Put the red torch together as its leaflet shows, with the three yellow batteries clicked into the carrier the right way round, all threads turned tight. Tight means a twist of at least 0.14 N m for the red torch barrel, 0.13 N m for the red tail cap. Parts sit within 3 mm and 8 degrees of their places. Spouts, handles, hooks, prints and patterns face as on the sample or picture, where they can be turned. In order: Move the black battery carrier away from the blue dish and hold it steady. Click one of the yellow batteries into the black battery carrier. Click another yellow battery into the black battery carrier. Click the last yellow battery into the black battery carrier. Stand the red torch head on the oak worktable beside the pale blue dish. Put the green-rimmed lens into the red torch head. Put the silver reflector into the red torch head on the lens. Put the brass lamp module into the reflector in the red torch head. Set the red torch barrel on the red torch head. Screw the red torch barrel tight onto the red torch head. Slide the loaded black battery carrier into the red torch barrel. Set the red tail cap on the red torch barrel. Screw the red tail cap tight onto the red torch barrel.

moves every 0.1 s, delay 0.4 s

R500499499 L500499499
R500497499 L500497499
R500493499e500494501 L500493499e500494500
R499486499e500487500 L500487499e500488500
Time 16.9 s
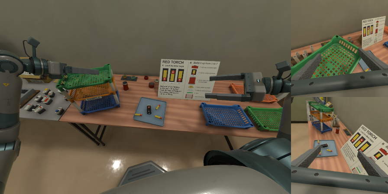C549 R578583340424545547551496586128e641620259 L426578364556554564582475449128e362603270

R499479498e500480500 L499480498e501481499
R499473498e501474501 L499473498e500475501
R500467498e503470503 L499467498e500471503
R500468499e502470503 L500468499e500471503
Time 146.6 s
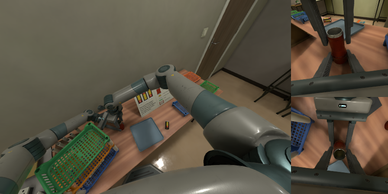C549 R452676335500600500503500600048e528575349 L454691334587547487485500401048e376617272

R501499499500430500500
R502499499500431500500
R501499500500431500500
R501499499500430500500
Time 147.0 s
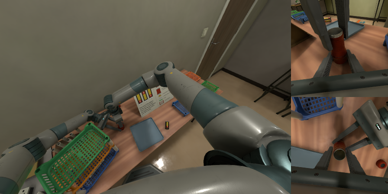C549 R452676335500600500428500570048e527571350 L454692334587547487485500401048e376617272

R501499499500430500500e496491500
R501499499500430500500
R501498500500431500500
R501498499500431500500
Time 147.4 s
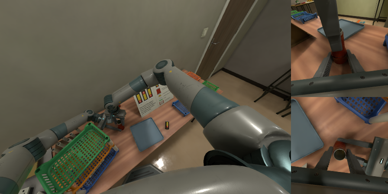C549 R452676335500600500400500495048e525569350 L454692334587547487485500401048e376617272

R502499499500430500500
R501499499500434500500
R501499500500453500500
hold
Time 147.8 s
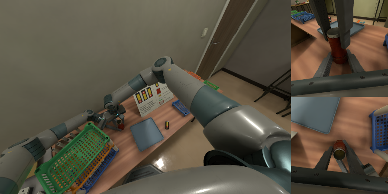C549 R452676335500600500436500423048e524566350 L454691334587547487485500401048e376617272

hold
R501499499500498500500
hold
R501499499500500500460
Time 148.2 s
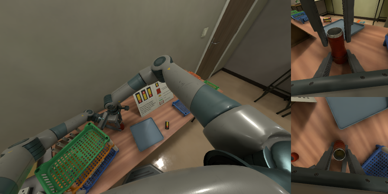C549 R452676335500600500500500400048e523565349 L454691334587547487485500401048e376617272

R501499499500500500460
R501499499500500500490
R502499499500500500490
R502499499500504501490
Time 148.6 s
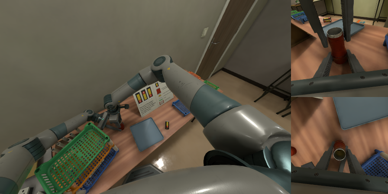C549 R452676335500600500503500400045e523565349 L454691334587547487485500401048e376617272

R502499499500522500500
R501500499500542500500e499503499
R501500499500557500500
R501500499500563500500
R501501499500565500500
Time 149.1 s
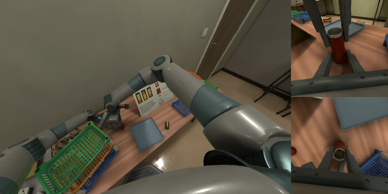C549 R452676335500600500500500400039e524565350 L454691334587547487485500401048e376616272

R501501499500566500500
R502501499500566500500
R502501499500566500500e503508500
R502501499500566500500
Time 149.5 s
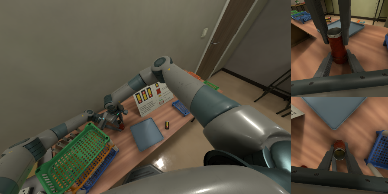C549 R452677335500600500440500420039e524567350 L454692334587547487485500401048e376617272

R501501499500566500500
R502501499500566500500
R502501499500566500500
R502501499500566500500e501509499
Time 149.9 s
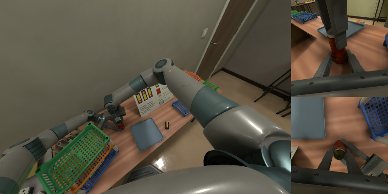C549 R451677335500600500401500486039e525569350 L454692334587547487485500401048e376617272

R502501499500566500500
R502501499500566500500
R502501499500566500500
R502501499499566500500
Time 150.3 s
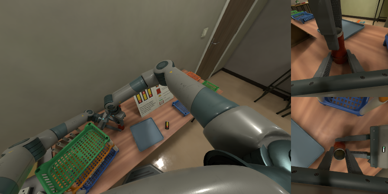C549 R451676335499600500420500560039e527572350 L454691334587547487485500401048e376617272

R502501499499565500500
R501501499499565500500
R501501499500566499500e503511498
R501501499500566500500
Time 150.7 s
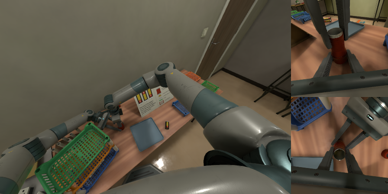C549 R452676335499600500486500599039e529575350 L454691334587547487485500401048e376617272

R501501499499566500500
R502501499499566500500
R502501499499566500500
R501501499500566500500e504513497
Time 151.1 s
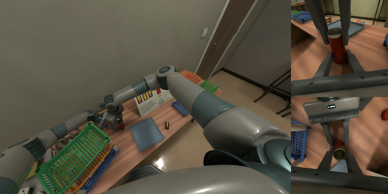C549 R451676335500600500559500580039e530578349 L454691334587547487485500401048e376617272

R501501499500566500500
R501501499500566500500
R501501499499566500500
R501501499500566500500
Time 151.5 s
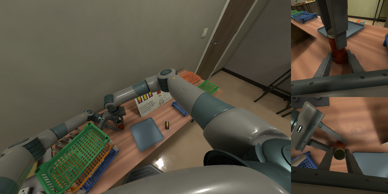C549 R452676335500600500599500515039e532583348 L454691334587547487485500401048e376617272

R501501499500562500500
R501501499500544500500
hold
R501501499500508501500
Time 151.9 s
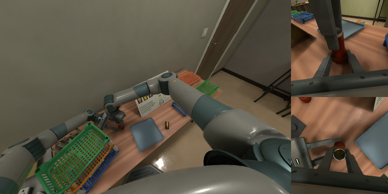C549 R452676335500600500581500441039e533588347 L454691334587547487485500401048e376617272

hold
hold
hold
R501501499500500500510
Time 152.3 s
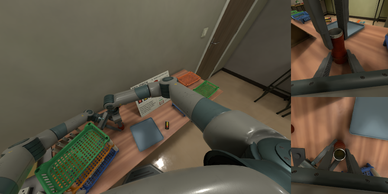C549 R451676335500600500544500410039e534591346 L454691334587547487485500401048e375617272

R501501499500500500509
hold
R501499500500499501500
R501499499500488501500
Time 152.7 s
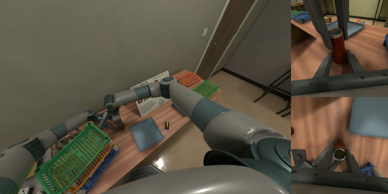C549 R452676335500600500543500410047e534591346 L454691334587547487485500401048e375617272

R501499499500467501500e497490503
R501499499500449500500
R501499500500438500500
R501499499500435500500
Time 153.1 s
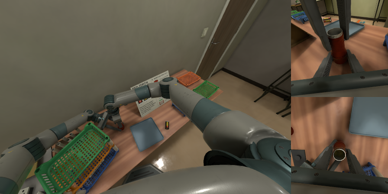C549 R452677335500600500546500411048e534591346 L454691334587547487485500401048e376617272

R501498500500434500500
R502499499500434500500e495483504
R501498499500434501500
R501499499500435501500
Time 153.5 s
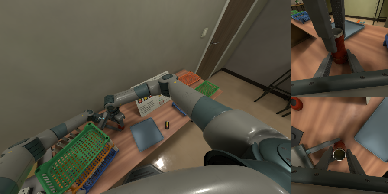C549 R452677335500600500591500458048e533586347 L454691334587547487485500401048e376617272

R501499499500435500500
R501499499500434500500
R501499499500434500500
R501498500500434501500
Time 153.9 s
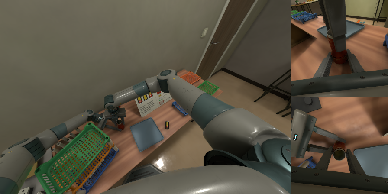C549 R452677335500600500594500534048e531581349 L454691334587547487485500401048e376617272

R502499499500434500500
R501499499500434500500e495488501
R501499499500434500500
R501499500500434500500
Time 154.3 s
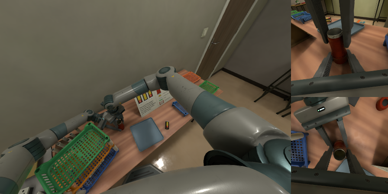C549 R452677335500600500543500590048e529577349 L454691334587547487485500401048e376617272

R501498499500435500500
R502498499500435500500
R501499499500434500500
R501499500500434500500
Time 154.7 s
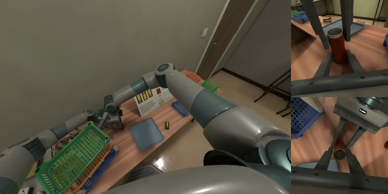C549 R452677335500600500466500594048e527573349 L454691334587547487485500401048e376617272

R501499500500434500500e496491500
R501499500500434500500
R501499499500434500500
R502499499500434500500
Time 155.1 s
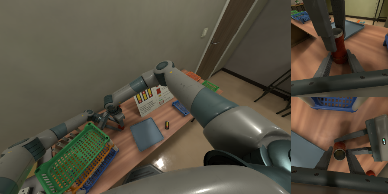C549 R452677335500600500410500543048e526571350 L454691334587547487485500401048e376617272

R501498499500434500500
R501499499500434500500
R501499499500435500500
R501499499500435500500
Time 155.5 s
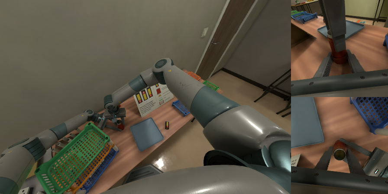C549 R452677335500600500406500467048e525568350 L454691334587547487485500401048e376617272

R501499499500434500500e495493499
R501499499500446500500
R501499500500466500500
hold
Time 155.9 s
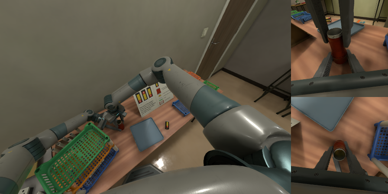C549 R452676335500600500465500406048e524566350 L454691334587547487485500401048e376617272

hold
hold
hold
R501499499500500500460
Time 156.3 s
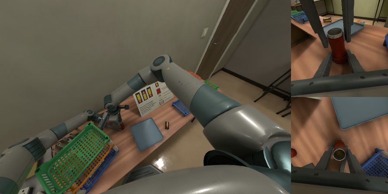C549 R452677335500600500503500400048e523564349 L454691334587547487485500401048e376617272

R501499499500500500460
R501499499500500500460
R501499499500501500490
R501499499500512500490
R502499499500533500490
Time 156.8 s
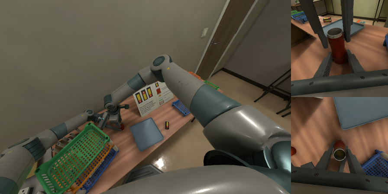C549 R452677335500600500504500400039e523564349 L454691334587547487485500401048e376617272

R502500499500551500500
R502500499500561500500
R502500499500564500500
R501501499500566500500
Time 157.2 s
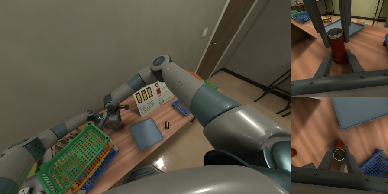C549 R452677335500600500490500401039e523565349 L454691334587547487485500401048e376617272

R501501499500566500500
R501501499500566500500e501508499
R502501499500566500500
R502501499500566500500
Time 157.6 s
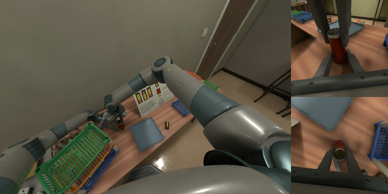C549 R452677335500600500425500433039e524567350 L454691334587547487485500401048e376617272

R502501499500566500500
R502501499500566500500
R502501499500566500500e501510499
R502501499500566500500
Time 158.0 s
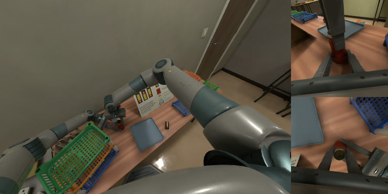C549 R452677335499600500400499506039e526569350 L454692334587547487485500401048e376617272

R502501499500566500500
R502501499500566500500
R502501499499566500500
R502501499499565500500e501512498
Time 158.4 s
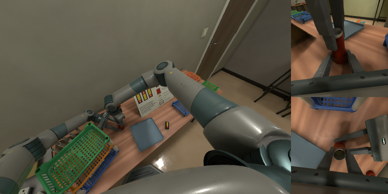C549 R451677335499600500433499574039e527572350 L454691334587547487485500401048e376617272

R502501499499565500500
R502501499500566499500
R501501499500566500500
R502501499499566500500
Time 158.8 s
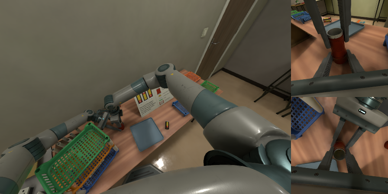C549 R452677335499600500505500600039e529575349 L454691334587547487485500401048e376617272

R502501499499566500500e505513498
R502501499499566500500
R501501499500566500500
R501501499500566500500
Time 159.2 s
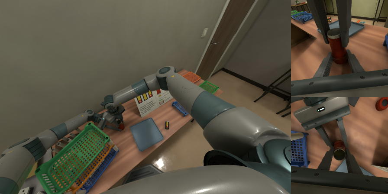C549 R452677335500600500574500568039e530579349 L454691334587547487485500401048e376617272

R501501499500566500500
R501501499499566500500
R501501499500566500500e504517495
R501501499500566500500
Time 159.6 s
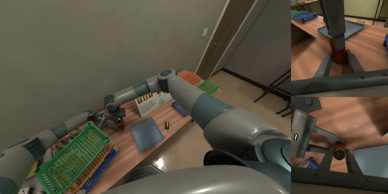C549 R452677335500600500600500496039e532583348 L454691334587547487485500401048e376617272

R501501499500554500500
R501501499500533501500
hold
hold
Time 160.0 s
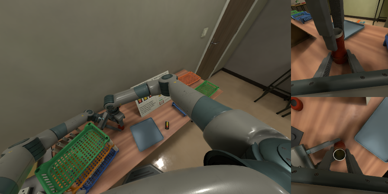C549 R451677335500600500568500427039e533589347 L454691334587547487485500401048e376617272

R501501499500501500500
hold
hold
R501501499500499501510
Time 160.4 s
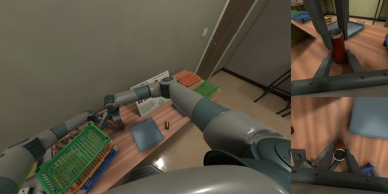C549 R451677335500600500544500410039e534591346 L454691334587547487485500401048e375617272

R501501499500499501509
hold
R501499499500500500500
R501499499500496500500
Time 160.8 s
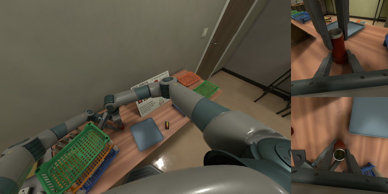C549 R452677335500600500543500410040e534591346 L454691334587547487485500401048e376617272

R501499499500479500500
R501499500500459500500e495487504
R501498500500444500500
R501498499500438500500
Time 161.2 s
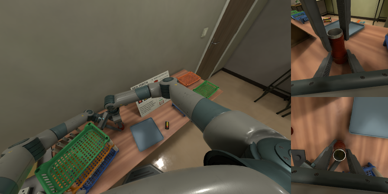C549 R452677335500600500544500410048e534592346 L454691334587547487485500401048e376617272

R501498499500437500500
R501499499500436501500
R501499500500436501500
R502499499500436500500e495484503
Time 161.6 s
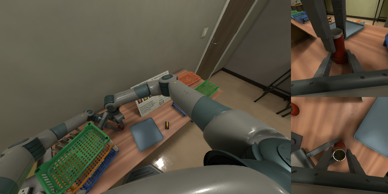C549 R452677335500600500590500456048e533587347 L454691334587547487485500401048e375617272

R501499499500436500500
R501498499500436500500
R501499499500436500500
R501498499500436501500
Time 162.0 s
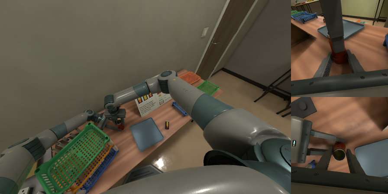C549 R452677335500600500598500521048e531582348 L454691334587547487485500401048e375616272

R502499499500436501500
R502499499500436500500
R501498500500436500500
R501498500500436500500e492490500
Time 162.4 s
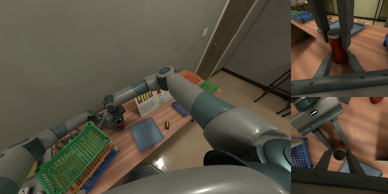C549 R452677335500600500556500583048e529578349 L454691334587547487485500401048e376617272

R501499499500437500500
R501499499500437500500
R501499499500436500500
R501498499500439500500
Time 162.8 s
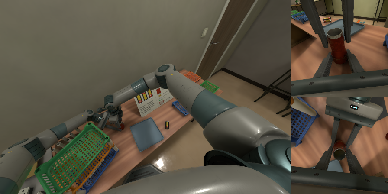C549 R452677335500600500484500599048e528574349 L454691334587547487485500401048e376617272

R501499499500457500500
hold
hold
R501499500500498500500
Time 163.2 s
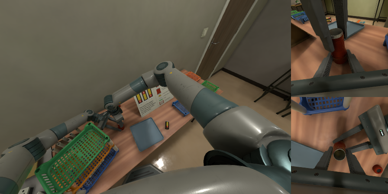C549 R452677335500600500421500561048e526571350 L454691334587547487485500401048e376617272

hold
R501499499500500500460
R501499499500500500460
R501499499500500500462
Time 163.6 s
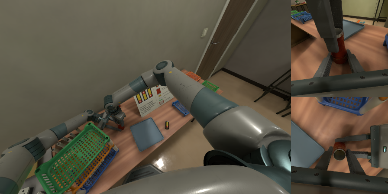C549 R452677335500600500411500545048e526571349 L454691334587547487485500401048e376617272

hold
R501499499500504501500
R502499499500523501500
R501499499500545500500e503504500
R501500499500561500500
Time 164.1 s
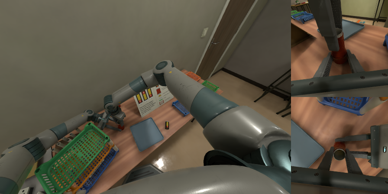C549 R452677335500600500410500544038e526571349 L454691334587547487485500401048e376617272

R501500499500567500500
R501500499500569500500
R502501499500569500500
R502501499500570500500
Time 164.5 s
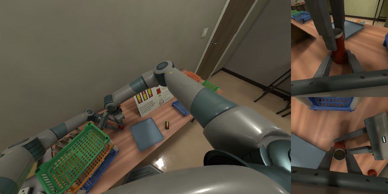C549 R451677335500600500436500577038e526572349 L454691334587547487485500401048e375617272

R501501500500571500500e505510499
R501501501500575500500
R501501501500574500500
R501501501500575500500
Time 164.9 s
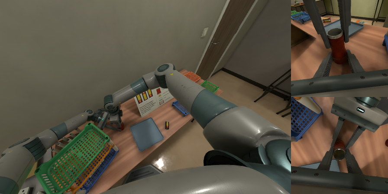C549 R452677335500600500508500600040e528575349 L454691334587547483481500402048e377616274

R501500500500574500500
R502500501500575500500
R501500500500575500500
R501501500500576500500e505516496
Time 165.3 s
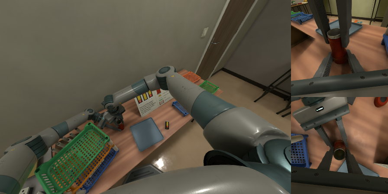C549 R451677335500600500578500562040e530579349 L454691334587547483481500402048e377616274

R501500499500575500500
R500500499499575500500
R501500499500570500500
R500500499500551501500
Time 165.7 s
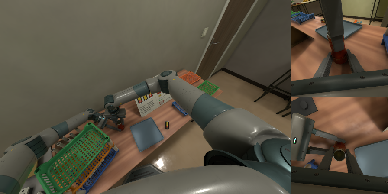C549 R452677335500600500599500484040e532584348 L454691334586547483480500402048e377616274

R501500500500530500500
hold
hold
hold
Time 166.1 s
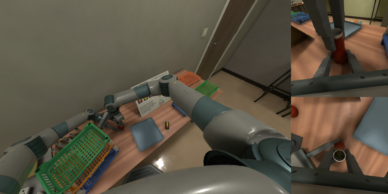C549 R452677335500600500562500422040e533589347 L454691334587547483480500402048e377616274

hold
R501500499500504501511
hold
hold
